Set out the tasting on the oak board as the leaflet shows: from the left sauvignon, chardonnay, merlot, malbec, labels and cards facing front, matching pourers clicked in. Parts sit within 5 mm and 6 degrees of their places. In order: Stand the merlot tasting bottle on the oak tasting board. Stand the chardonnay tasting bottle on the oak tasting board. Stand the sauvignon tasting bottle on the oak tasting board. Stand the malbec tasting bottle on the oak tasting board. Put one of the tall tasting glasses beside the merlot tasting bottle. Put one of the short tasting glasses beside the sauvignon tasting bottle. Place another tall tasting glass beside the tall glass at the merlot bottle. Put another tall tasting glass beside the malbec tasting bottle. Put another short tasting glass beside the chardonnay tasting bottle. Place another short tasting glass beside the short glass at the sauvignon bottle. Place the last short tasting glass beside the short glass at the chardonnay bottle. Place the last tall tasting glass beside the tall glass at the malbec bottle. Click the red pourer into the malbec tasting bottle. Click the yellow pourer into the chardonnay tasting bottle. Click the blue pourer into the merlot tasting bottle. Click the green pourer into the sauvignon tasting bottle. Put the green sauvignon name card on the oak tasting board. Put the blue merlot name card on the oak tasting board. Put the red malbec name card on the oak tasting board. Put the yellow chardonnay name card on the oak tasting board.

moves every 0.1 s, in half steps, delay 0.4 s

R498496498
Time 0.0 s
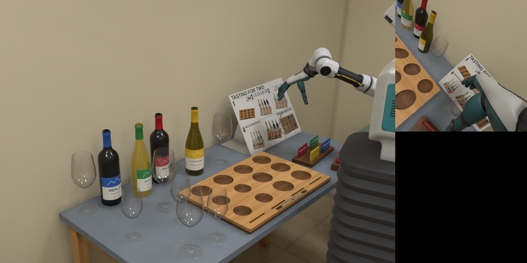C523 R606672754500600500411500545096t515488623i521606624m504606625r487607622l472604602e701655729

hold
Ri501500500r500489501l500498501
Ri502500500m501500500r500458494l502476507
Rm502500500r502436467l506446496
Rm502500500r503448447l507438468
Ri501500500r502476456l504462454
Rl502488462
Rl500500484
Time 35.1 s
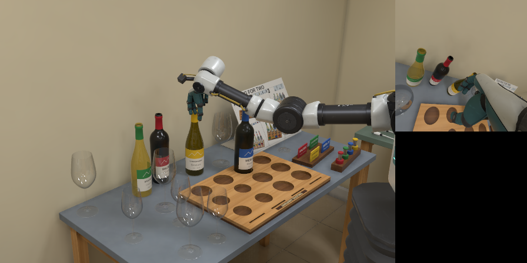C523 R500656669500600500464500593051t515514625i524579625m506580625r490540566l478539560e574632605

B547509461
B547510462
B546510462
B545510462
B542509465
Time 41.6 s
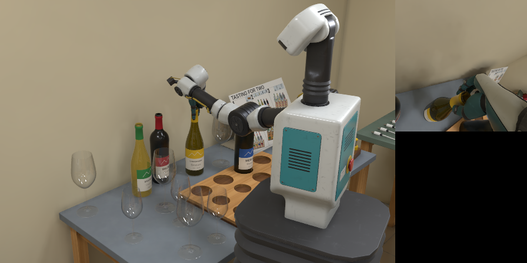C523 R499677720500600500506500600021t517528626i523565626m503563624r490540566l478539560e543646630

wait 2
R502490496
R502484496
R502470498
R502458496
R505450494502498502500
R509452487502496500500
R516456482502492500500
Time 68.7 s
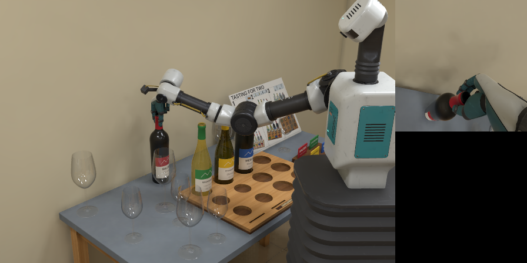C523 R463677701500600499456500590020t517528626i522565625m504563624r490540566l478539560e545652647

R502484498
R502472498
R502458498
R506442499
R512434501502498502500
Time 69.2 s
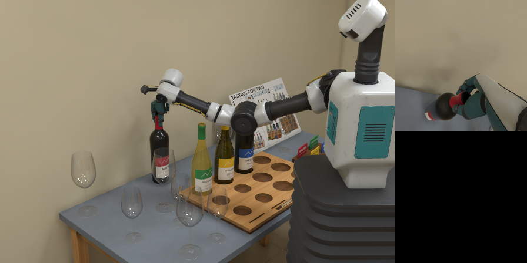C523 R463677701500600499456501590020t516529626i522566625m504564624r490540566l478539560e545652647

R519424508502492502500
R525420515500488500500
R534416522500486500500
R541418528500482500500
R551416534500478500500
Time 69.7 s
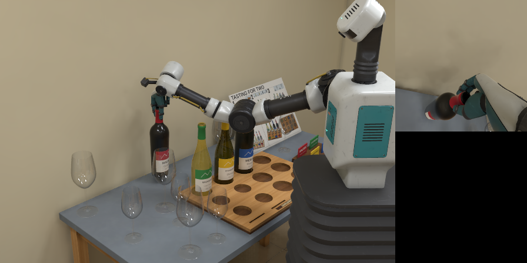C523 R464668701500600499455500589020t515529626i522565625m504564625r490540566l478539560e544650648

R558414540500474500500
R564412543500470502500
R568414545500468502500
R569416548502468500500
R569418550500468500500
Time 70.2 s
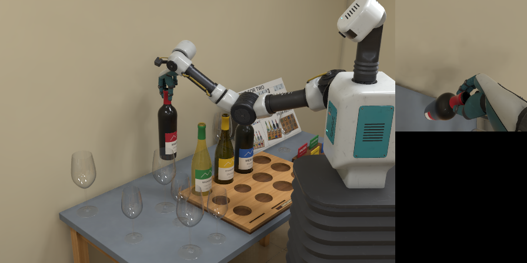C523 R473650709500600499442501581020t515529626i522565625m504564625r490540566l478539560e547646657

R569420548500468500500
R571418550500468500500
R571420550500468500500
R571422550500468502500
R569424548500468502500
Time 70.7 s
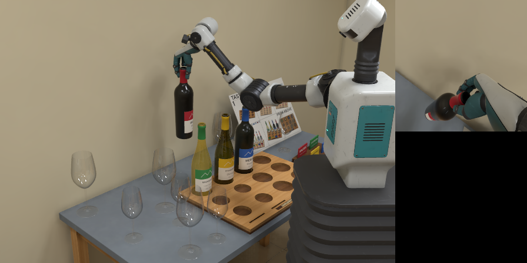C523 R489632721500600499421501562020t515529626i523565625m504564625r490540566l478539560e557639674

R568430543500470500500
R560434539500472500500
R555440534502474500500
R546452525502478500500
R538462518502484500500
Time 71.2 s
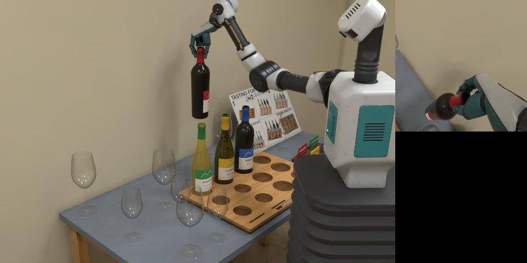C523 R506615735500600499407500537020t515529626i523565625m504564625r490540566l478539560e566625686

R529476511500488500500
R522484504500492502500
R514490499
R510490497502498500500
hold
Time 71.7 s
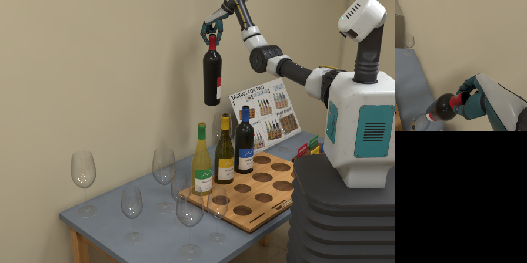C523 R517605744501600500402501519020t514529626i523565625m504564625r490540566l478539560e566608686

hold
R507490493
hold
hold
B498503496
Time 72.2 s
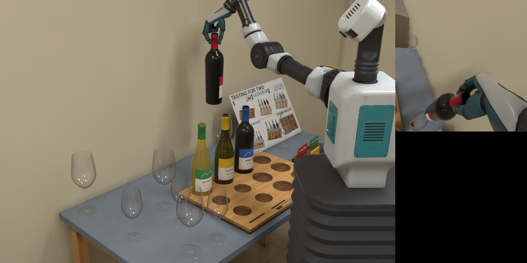C523 R519605745501600500401501516020t514529626i523565625m504564625r490540566l478539560e566605686

B493511486
B486523472
B479533459
R521482476 B475540450
R518486478 B474542448
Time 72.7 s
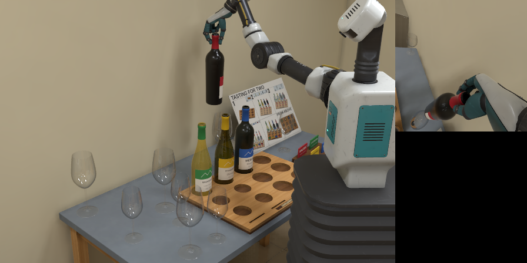C523 R521605746501600499401501517020t514529626i523565625m504564625r490540566l478539560e567604686

R507496487 B475540450
R494502495498500500500 B479535457
B484527467
R485496504 B492514482
hold
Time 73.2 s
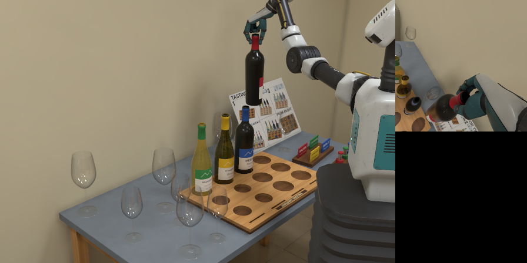C523 R565604738500600500406500533020t513530626i523565625m504565625r490540566l478539560e596606674

hold
hold
hold
hold
hold
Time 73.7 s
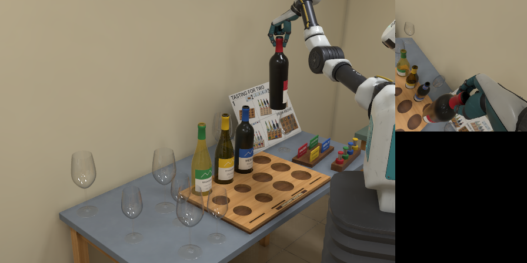C523 R583605733500600499409501541020t513530626i523565625m504565625r490540566l478539560e613604664

hold
hold
hold
hold
hold
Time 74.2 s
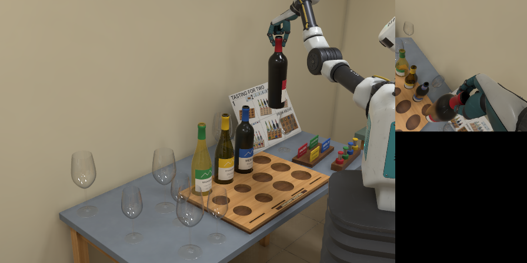C523 R583604733500600499409501541020t513530626i523565625m504565625r490540566l478539560e613605664

R505488490
R503488490500502500500
R501490490500506500500
R499494492500510500500
R498510496500514500500
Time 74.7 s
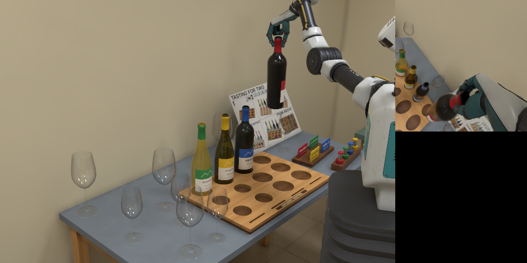C523 R583605734500600499409501541020t513530626i523565625m504565625r490540566l478539560e613604664

R498524498502520500500
R498540500502524500500
R496548500500528502500
R496554500500532502500
R494558499500536500500
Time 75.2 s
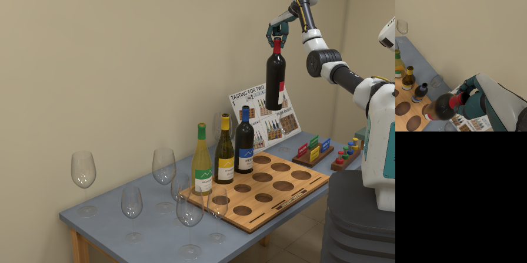C523 R582607734501600499412501548020t513530626i523565625m504565625r490540566l478539560e613606664

R494562499500538500500
R492564499500538502500
R494566501502538502500
R494566503502538502500
R494564503500538500500
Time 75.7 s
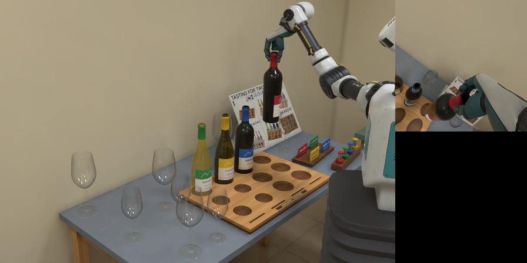C523 R580623736501600499428501570020t513530626i523565625m504565625r490540566l478539560e627625668

R494564503500540500500
R492562503500538500500
R494558501502536500500
R494552499502532500500
R496544500500528500500
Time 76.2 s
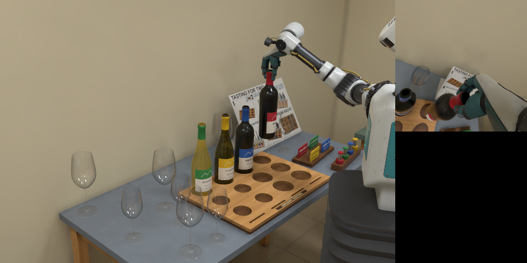C523 R577643738500600499455501589020t513530626i523565625m504565625r490540566l478539560e640632668

R498534500500524500500
R498526500502520500500
R500520498502514500500
R502518498500510500500
R502512496500506500500
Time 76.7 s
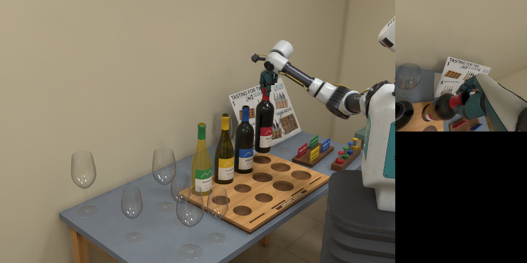C523 R574659740499600499483501598020t513530626i523565625m504565625r490540566l478539560e634643665

R502504496
hold
R503490494
hold
hold
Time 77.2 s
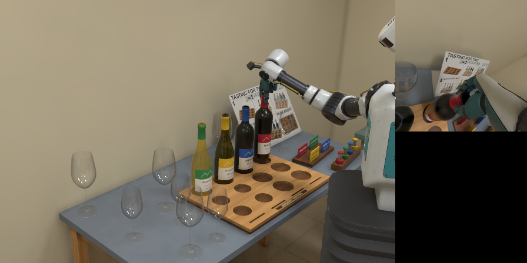C523 R573667740499600499493501600020t513530626i523565625m504565625r490540566l478539560e630648662

hold
hold
hold
R505486494
hold
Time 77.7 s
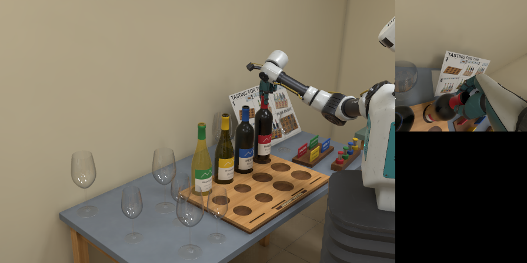C523 R573668740499600499493501600020t513530626i523565625m504565625r490540566l478539560e630649662

hold
R505486494
hold
hold
R505492494
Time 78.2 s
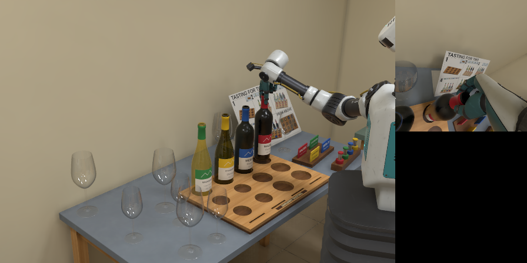C523 R573667740499600499493501600020t513530626i523565625m504565625r490540566l478539560e630649662

R507496495
R507502495
R506504497
R504508496
R504506496
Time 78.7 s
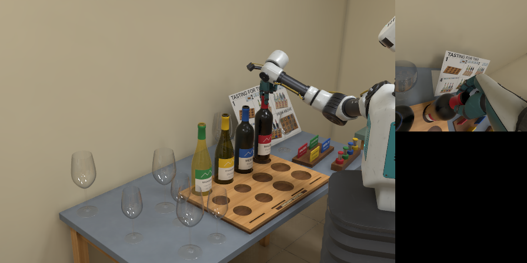C523 R574668740499600499493501600020t513530626i523565625m504565625r490540566l478539560e631648662

R503504494
R503500494
hold
hold
hold
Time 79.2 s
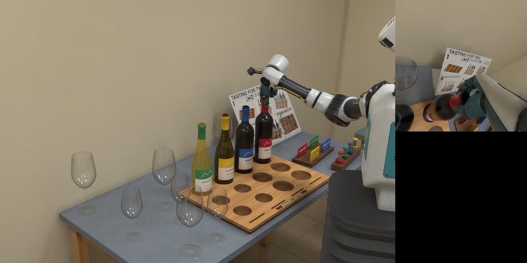C523 R574673740499600499493501600020t513530626i523565625m504565625r490540566l478539560e633650662

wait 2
R502500496t500503499i499493498m500492497
Rt500501500i500500501m500499500
Rt500498500i500503500m500503500
R502500496t501498499i500506500m500506500
Rt501489498i500511499m500512500
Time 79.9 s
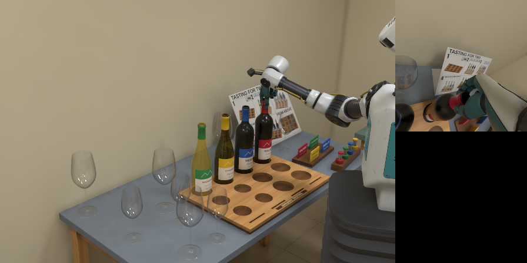C523 R574673740499600499493501600020t513530626i523565625m504565625r490540566l478539560e633650662

Rt502477497i500521500m501522500
Rt502470498i501530500m501530501
Rt502474499i501529499m502530500
Rt501484500i501516499m501516500
Ri500504500
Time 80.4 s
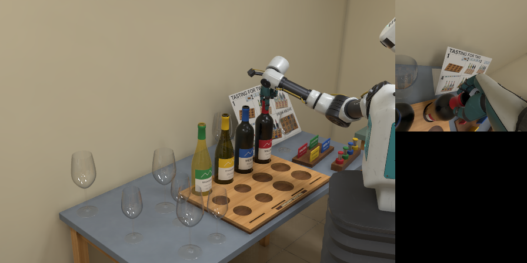C523 R574674740499600499493501600031t513524626i523570625m504570625r490540566l478539560e633650662

Rm501499500
hold
hold
hold
R500490496
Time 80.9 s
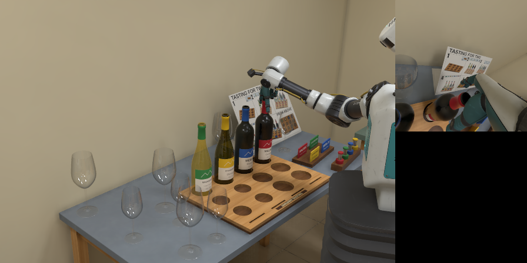C523 R574674740499600499493501600096t515490624i524604625m506604626r490540566l478539560e633650662

R500484496
R500468496
R502452498
R494438495500498500500
R483434490500494500500
R463440484500486498500
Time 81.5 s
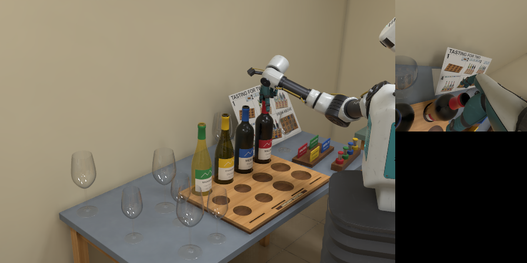C523 R574672740499600499493501600096t515491624i524603625m507603626r490540566l478539560e633650662

R446452478500478498500
R436466475502474498500
R440480478502476498500
R454488483502480500500
R469494487500486500500
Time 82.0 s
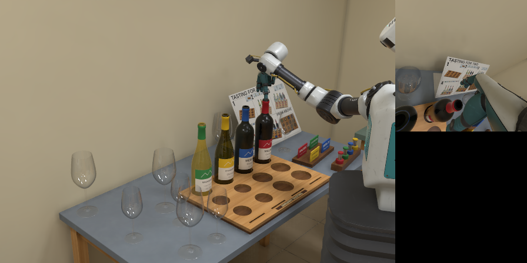C523 R569658738499600499486501599096t515491624i524603625m507603626r490540566l478539560e624647662

R487496493500492500500
R495496493
hold
hold
hold
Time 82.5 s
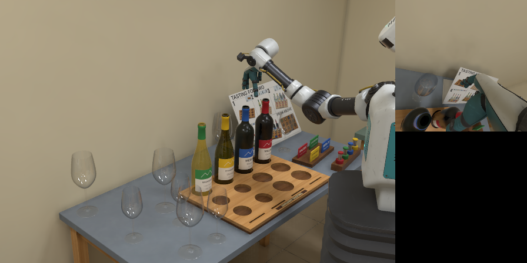C523 R557655735501600499469501595096t515491624i524603625m507603626r490540566l478539560e611645658

hold
hold
R502498498
hold
R502496498
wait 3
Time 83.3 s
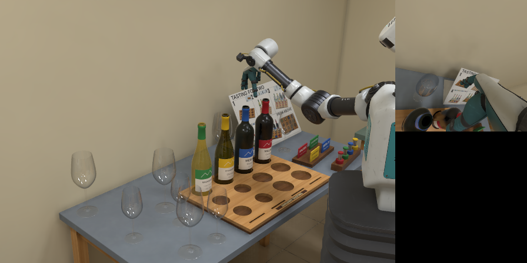C523 R556655735500600500468501595096t515491624i524603625m507603626r490540566l478539560e610645658

B502500500
B510500500
B520500500
B530500500
B536499500
B539499500
B538499500
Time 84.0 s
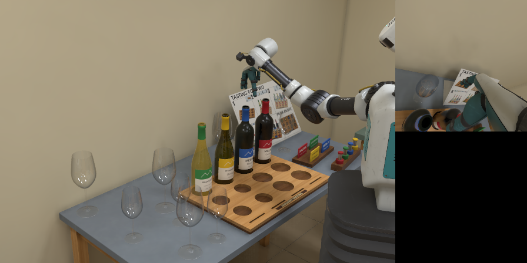C523 R555654735500600500468500595096t515491624i524603625m507603626r490540566l478539560e609645658

B534500500
B526500500
B517500500
hold
hold
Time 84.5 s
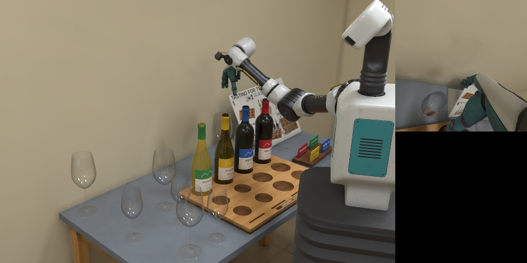C523 R534656741501600500469501595096t515491624i524603625m507603626r490540566l478539560e590645663

hold
hold
hold
hold
hold
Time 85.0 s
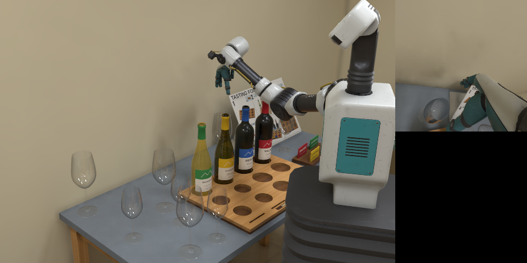C523 R530655742500600500469500595096t515491624i524603625m507603626r490540566l478539560e584645666

hold
hold
R503504494
R499518490
R497542490
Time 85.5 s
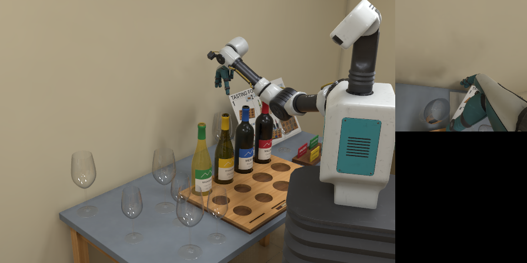C523 R529655742500600500468501595096t515491624i524603625m507603626r490540566l478539560e583645665

R499560492
R503572494
R502570496
R502552496
R500530496
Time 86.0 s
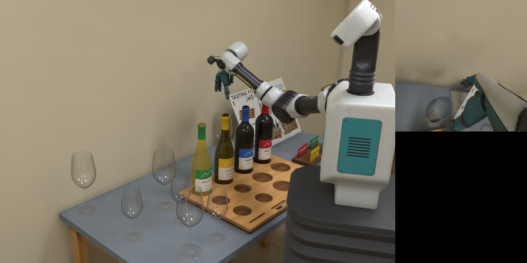C523 R528661741500600500468500595096t515491624i524603625m507603626r490540566l478539560e585648665

R502512496
hold
hold
hold
hold
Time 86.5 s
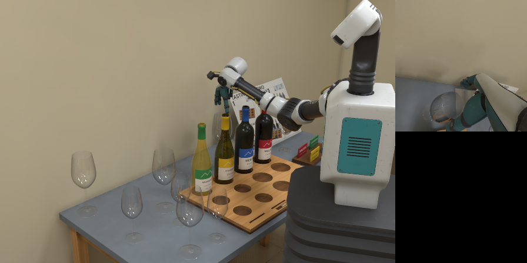C523 R528676741500600500468501595096t515491624i524603625m507603626r490540566l478539560e590654663

hold
hold
R500494496
hold
hold
R500496498
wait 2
R502504496
R504514496
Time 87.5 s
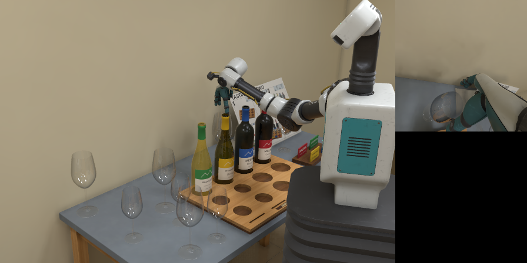C523 R528676741500600500469500595096t515491624i524603625m507603626r490540566l478539560e590655663

R504530496
R504540496
R502542496
R502532496
R502520496
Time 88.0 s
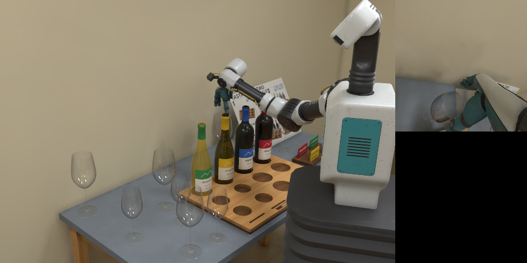C523 R528677741500600500468500595096t515491624i524603625m507603626r490540566l478539560e590655663

R502512496
R502504498
hold
hold
R502496496
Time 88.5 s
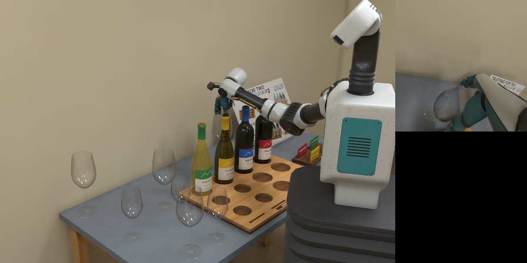C523 R529687741500600500468501595096t515491624i524603625m507603626r490540566l478539560e592658662

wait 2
Rt500507501i500495500m500496500
hold
Ri500495500m500496500
Rt500504500i500496500m500496500
Ri500495500m500496500
Rt500503500m500496500
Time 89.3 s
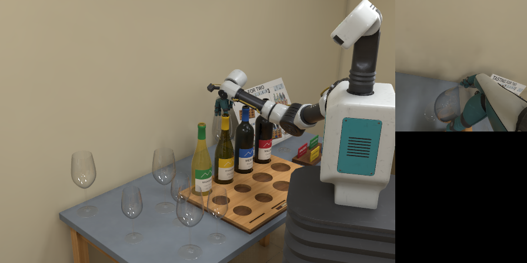C523 R529688741500600500468500595091t515494624i523599626m507601626r490540566l478539560e592659661

Rt500503500i500496500m500495500
Rt500503500i500495500m500495500
Rt500503500m500495500
Rt500503500i500496500m500495500
Rt500498500i500501500m500495500
Rt500499500i500499500m500500499
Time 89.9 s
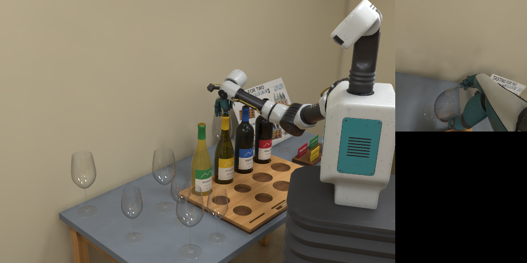C523 R529688741500600500468500595077t515501625i523592625m506594626r490540566l478539560e592659661

Rt500511500i500495500m500496499r500500498l501500499
Rt501524500i499489500m500490499r500500497l501500497
Rt501531497i499485499m500486498
Rt501529498m500486498r500500497l501500497
Rt501529497i499484499m500484498r500500497l501501497
hold
R502492496r500500497l500500498
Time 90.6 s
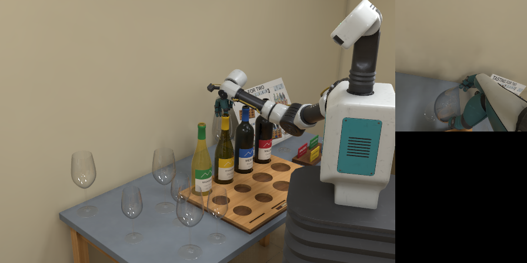C523 R529688741500600500469501595070t515504625i524588625m506588625r490540565l479539559e592659661

R502486496l500500498
R504474498500502500500r500501497l500500498
R508462499500504500500
R514444497502508500500
R522426498502510500500r500501498l500501499
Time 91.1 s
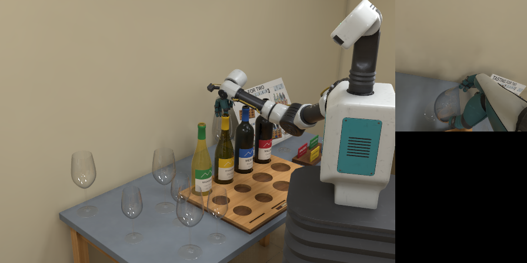C523 R529688741500600499469501595068t515504625i524587625m506587625r490540561l479540554e592659661

R530410499500514500500
R536400500500518500500
R540396500500520500500t502530497r499501499l500501499
R540392500500520500500
R542392502500520500500
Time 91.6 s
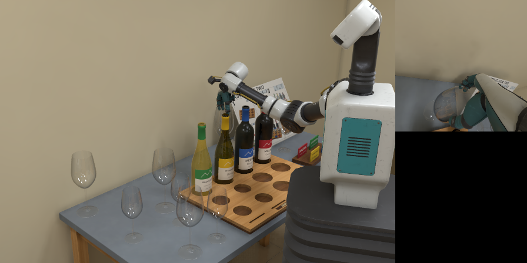C523 R531678741501600500473500596068t515504625i524587625m506587625r490541558l479540552e593656664

R542392500500520500500
R542394500500522500500
R542394500498522500500
R542394500500522500500
R542396500500522498500
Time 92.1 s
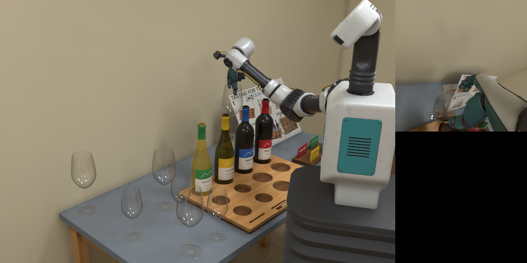C523 R540653742500600500490500599068t515504625i524587625m506587625r490542556l478541551e592646668

R542396498500522498500
R542398498500520500500
R538406500500518500500
R534420500500516498500
R524440499502512498500
